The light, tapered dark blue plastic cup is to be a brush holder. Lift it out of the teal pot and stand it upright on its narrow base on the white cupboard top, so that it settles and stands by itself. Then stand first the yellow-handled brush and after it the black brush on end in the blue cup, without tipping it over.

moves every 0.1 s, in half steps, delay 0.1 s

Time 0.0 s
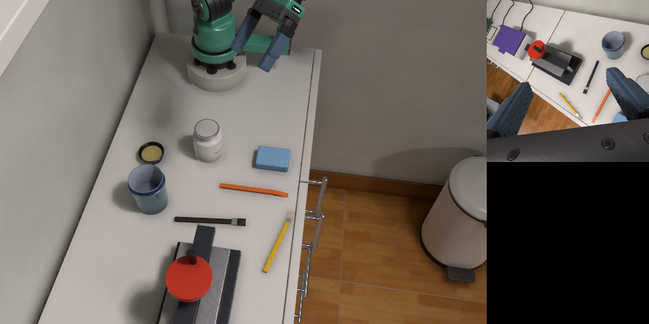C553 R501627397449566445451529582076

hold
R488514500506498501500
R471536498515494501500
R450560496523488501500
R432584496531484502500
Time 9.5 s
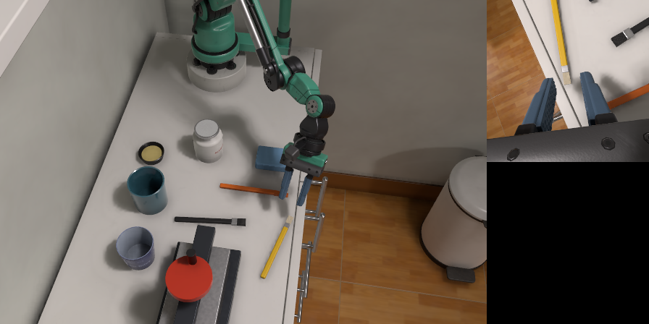C553 R522699378476582449409500542026

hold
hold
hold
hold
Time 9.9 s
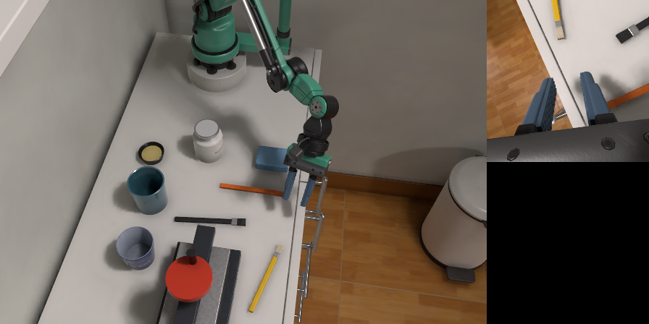C553 R523699378476582449409500542026

R492500479
R483500457
R476500434
R472500422498498500500
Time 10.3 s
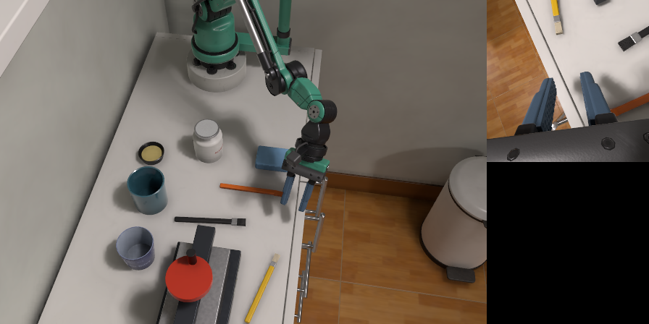C553 R521699373476582449409500542026

R474500432
R482500451
R490500473
hold
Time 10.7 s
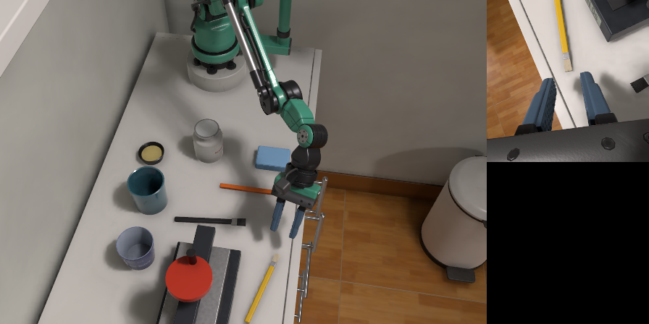C553 R516699359476582448409500541026

hold
hold
R493510485
R485524468
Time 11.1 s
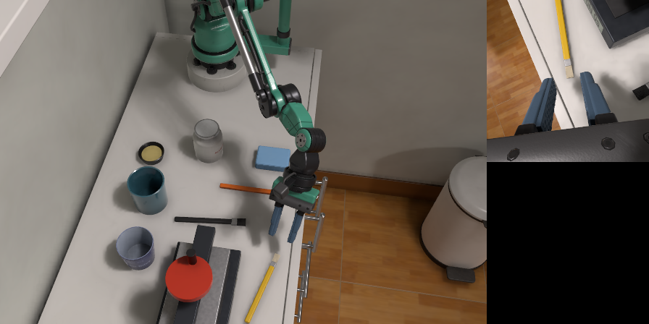C553 R515700358476582448409500541026

R478540455
R478548455
R482544463
R487534476
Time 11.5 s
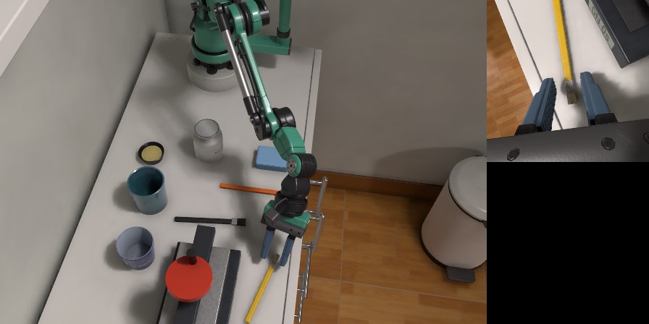C553 R512708350476582448409500541026

R494518489
hold
hold
R500500500500500500492
hold
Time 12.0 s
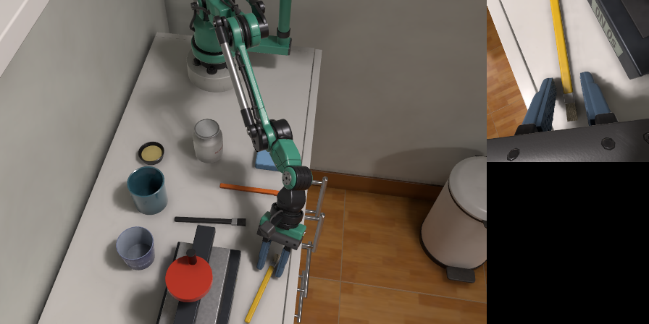C553 R510711348476582448409500541026

hold
R500498500500500500492
R500498500500500500492
R500500500500500500494
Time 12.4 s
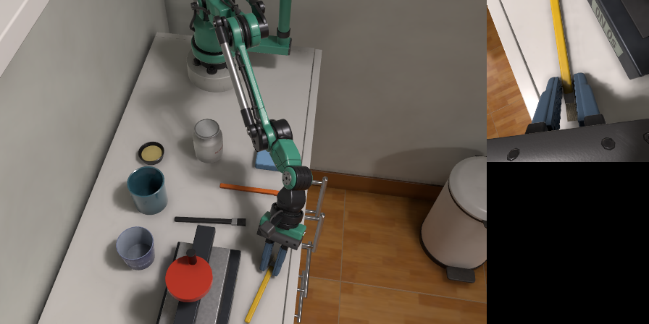C553 R510711348476582448409500541010

R500500500500500500496
hold
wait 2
R500472502500502498500
R502438508500508492500
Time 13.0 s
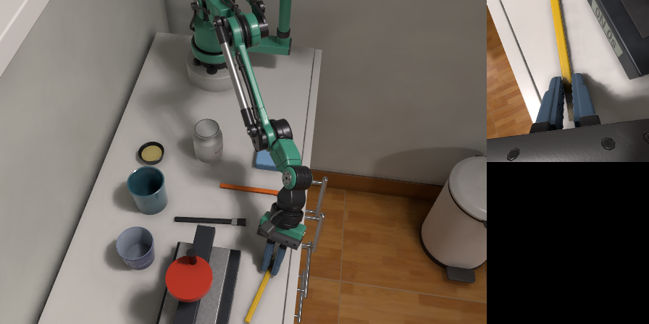C553 R510711348476582448409500541009

R501404524501520473500
R502386538499532455500
R500376547501542445500
R495384544502548442500
